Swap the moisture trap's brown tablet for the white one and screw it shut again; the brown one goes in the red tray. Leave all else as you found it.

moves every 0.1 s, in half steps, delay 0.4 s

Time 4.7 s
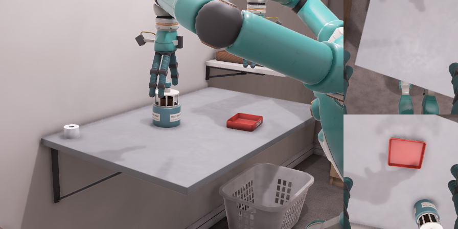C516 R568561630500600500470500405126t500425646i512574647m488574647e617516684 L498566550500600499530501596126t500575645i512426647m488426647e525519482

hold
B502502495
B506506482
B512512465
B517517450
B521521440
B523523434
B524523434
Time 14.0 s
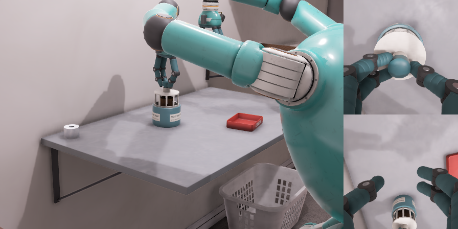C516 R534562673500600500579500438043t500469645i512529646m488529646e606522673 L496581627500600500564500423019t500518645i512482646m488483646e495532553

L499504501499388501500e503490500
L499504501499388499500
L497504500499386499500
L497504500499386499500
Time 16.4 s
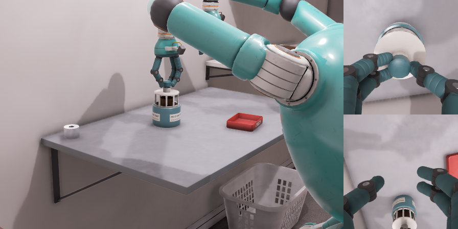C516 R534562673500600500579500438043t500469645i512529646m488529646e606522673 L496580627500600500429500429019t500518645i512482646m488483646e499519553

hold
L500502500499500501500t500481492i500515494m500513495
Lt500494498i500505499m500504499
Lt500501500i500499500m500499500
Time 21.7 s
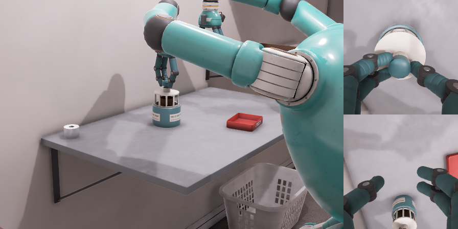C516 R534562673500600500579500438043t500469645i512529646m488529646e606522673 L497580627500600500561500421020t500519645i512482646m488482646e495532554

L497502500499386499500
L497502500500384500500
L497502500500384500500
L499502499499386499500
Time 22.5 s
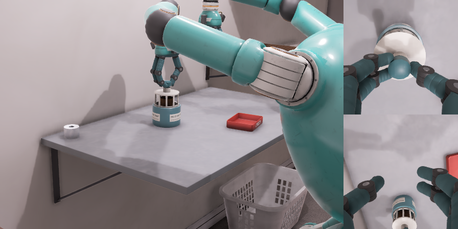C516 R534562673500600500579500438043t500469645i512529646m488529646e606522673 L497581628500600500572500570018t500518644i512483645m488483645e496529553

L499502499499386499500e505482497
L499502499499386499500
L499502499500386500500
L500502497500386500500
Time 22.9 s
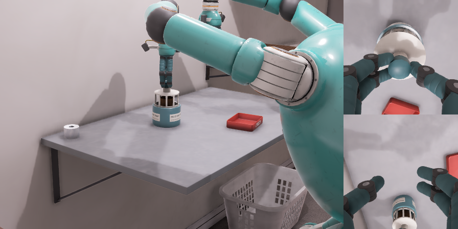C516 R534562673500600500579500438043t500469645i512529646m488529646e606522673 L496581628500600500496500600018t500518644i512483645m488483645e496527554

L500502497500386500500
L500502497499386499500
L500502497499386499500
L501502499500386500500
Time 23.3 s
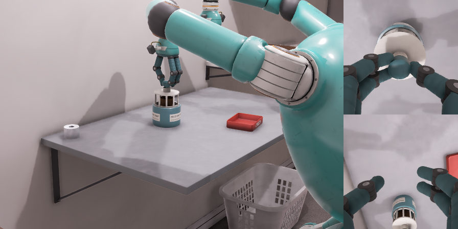C516 R534562673500600500579500438043t500469645i512529646m488529646e606522673 L496581628500600500423500564018t500518644i512483645m488483645e497524553

L501502499500386500500
L500502500500386500500
L500502500499388499500e510482501
L500502500500406500500
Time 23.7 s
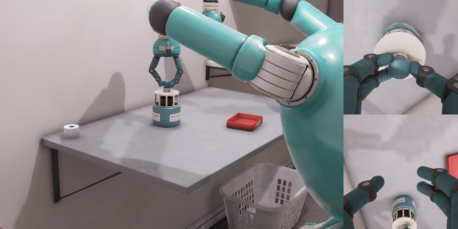C516 R534562673500600500579500438043t500469645i512529646m488529646e606522673 L496581627500600500401500485018t500518644i512483645m488483645e498522553

L500502500500428500500
L500502500500458500500
hold
hold
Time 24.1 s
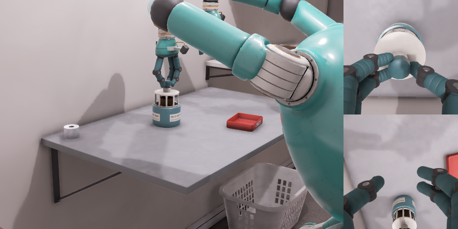C516 R534562673500600500579500438043t500469645i512529646m488529646e606522673 L496580627500600500445500416018t500518644i512483645m488483645e499518553

hold
Lt500489496i500509497m500508497
L499500501t500501500i500501500m500501500
Lt500501500i500499500m500499500
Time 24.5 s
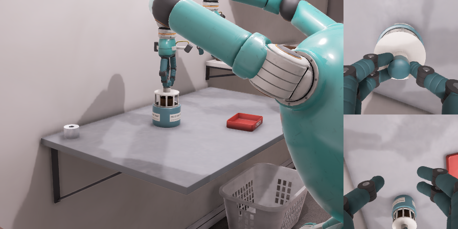C516 R534562673500600500579500438043t500469645i512529646m488529646e606522673 L496580627500600500477500403018t500518644i512483645m488483645e500517553

L499498501500506500500t500502500i500497500m500497500
L500498500500528500500t500503500i500496500m500496500
L500498500500556500500i500496500m500496500
L500498500500584500500t500502500m500497500
L499498501500602500500m500498500
L499496501501612501500t500502501i500498501m500498501
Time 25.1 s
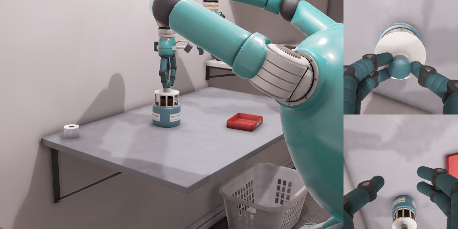C516 R534562673500600500579500438043t500469645i512529646m488529646e606522673 L496580627500600500476500403022t500520644i512481645m488481646e500517553

L501498501501614501500t500503501i500498501m500497501
L501498501500614500500t500503501i500498501
L500498500500614500500i500498500
L500500500501614501500t500502500
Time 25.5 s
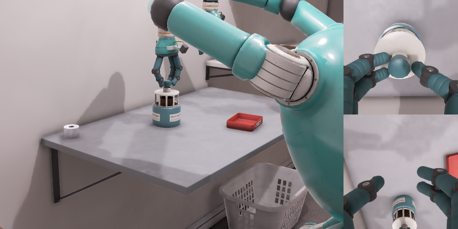C516 R534562673500600500579500438043t500469645i512529646m488529646e606522673 L496580627500600500427500431029t500523644i512477645m488477646e499519553

L500500500501614501500i500499500e497506500
L501500501500614500500
L501498501500614500500
L501500501501614501500
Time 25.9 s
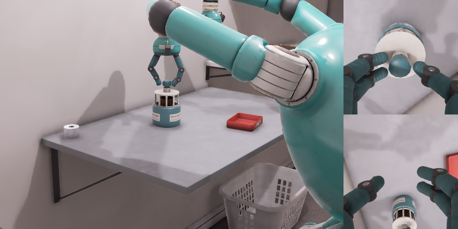C516 R534562673500600500579500438043t500469645i512529646m488529646e606522673 L496579627500600500400500509034t500526645i512475646m488475647e498523553

L501500501501614501500
L500500500501614501500
L500500500500614500500
L501500499500614500500
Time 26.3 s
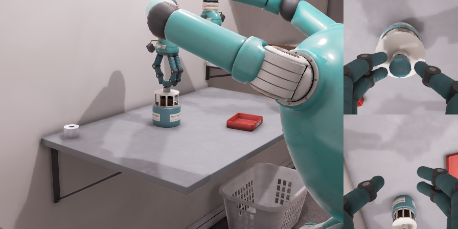C516 R534562673500600500579500438043t500469645i512529646m488529646e606522673 L496579627500600500440500580036t500527645i512474646m488475647e497525553

L503502500501614501500e497506497
L501502499501614501500
L499500499500614500500
R500500500 L499500499500614500500
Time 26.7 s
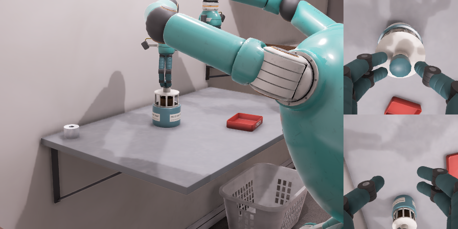C516 R534562673500600500579500438043t500469645i512529646m488529646e606522673 L496579628500600500520500598036t500527645i512474646m488475647e496527553

L500500500501614501500
L501500499501614501500
L500500500500614500500e500504500
L499500499500614500500
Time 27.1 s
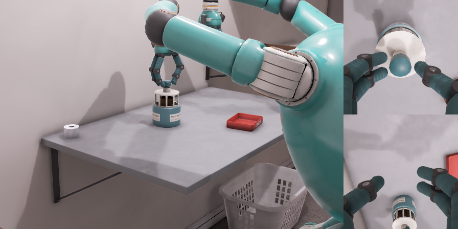C516 R534562673500600500579500438043t500469645i512529646m488529646e606522673 L497579627500600500586500550036t500527645i512474646m488475647e496529554

L500500500500614500500
L499500499501614501500
L500500500501610501500
L499500499500594500500
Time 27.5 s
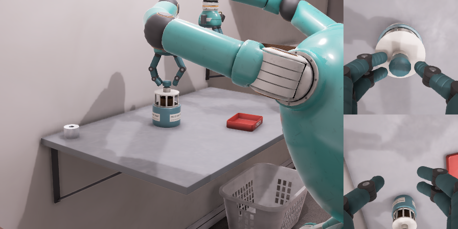C516 R534562673500600500579500438043t500469645i512529646m488529646e606522673 L496579627500600500595500469036t500527645i512474646m488475647e495531554

L500500500500572500500
L500500500500540500500
L500500500500514500500
hold
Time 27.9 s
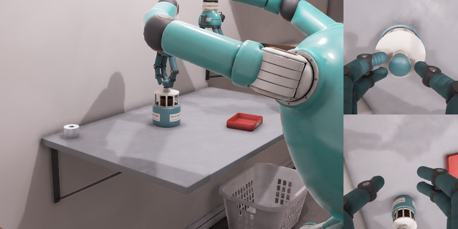C516 R534562673500600500579500438043t500469645i512529646m488529646e606521673 L496579627500600500541500409036t500527645i512474646m488475647e495532554

hold
L500502500t500495500i500505500m500505500
hold
L500504500m500505500
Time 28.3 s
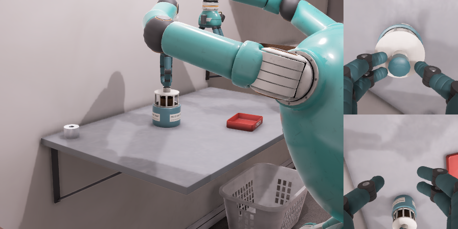C516 R534562673500600500579500438043t500469645i512529646m488529646e606521673 L496579627500600500508500400036t500527645i512474646m488475647e495533554

L500504500500496500500t500496500i500505500m500505500
L500502500500474500500t500496500i500504500m500504500
L500500500500446500500t500497499i500502499m500502499
L500502500500416500500t500488496i500508497m500509497e501488499
L501504501499396499500t500479490i500516494m500516493
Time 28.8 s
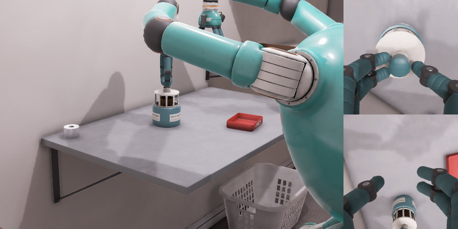C516 R534562673500600500579500438043t500469645i512529646m488529646e606521673 L496580627500600500508500400027t500523645i512479646m488479647e495533554

L501504501499388499500t500475488i500518493m500519492
L500504503500388500500i500519493m500519493
L500502503500386500500
L500502503499386499500t500476489m500517494
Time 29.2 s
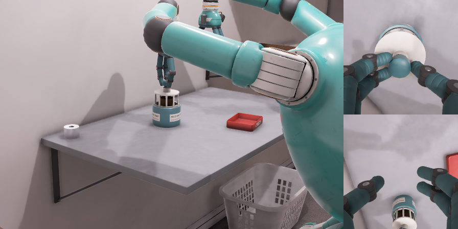C516 R534562673500600500579500438043t500469645i512529646m488529646e606522673 L496580627500600500544500410022t500520645i512481646m488482646e495532553

L499502501499386499500
L499502501500386500500
L499502501500386500500
L499502501499386499500e504486498
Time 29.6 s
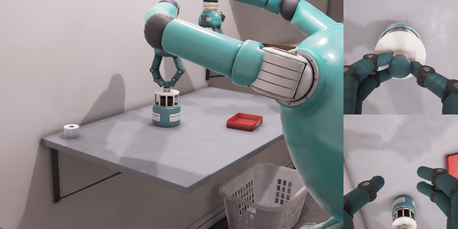C516 R534562673500600500579500438043t500469645i512529646m488529646e606522673 L497580627500600500596500472019t500519644i512482645m488484645e495531553

L497502503499386499500
L497504500500386500500
L497502500500386500500
L497502500499386499500
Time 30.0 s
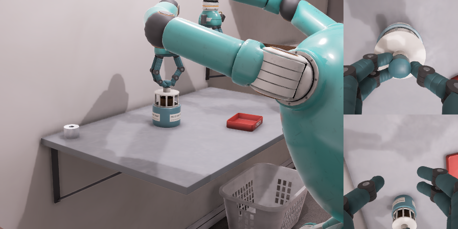C516 R534562673500600500579500438043t500469645i512529646m488529646e606522673 L497580627500600500585500552019t500519644i512482645m488484646e495530553

L497502500499386499500
L496502499500386500500
L497502497500386500500
L497502497500386500500e504482498
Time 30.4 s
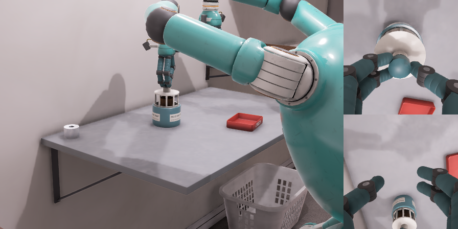C516 R534562673500600500579500438043t500469645i512529646m488529646e606522673 L497580628500600500518500598019t500519644i512482645m488484646e496527553

L497504497499388499500
L497502497499388499500
L498502496499386499500
L500504497500386500500
